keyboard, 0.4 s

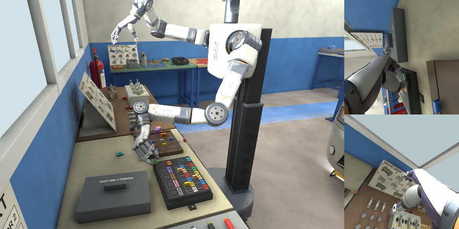R -241 91 1171, 0 100 0, -98 0 -19, 96, tips 15 -12 123, 21 106 124, 4 106 125, -13 107 122, -28 104 102. L -76 501 715, 62 70 -36, 51 -1 86, 15, tips 15 -26 124, 15 -68 126, 6 -44 74, -10 -40 66, -21 -39 60. Base. Camera 1352, 0 39 92, 100 0 0

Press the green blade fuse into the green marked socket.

L> a1 f5 k7 e1 l12
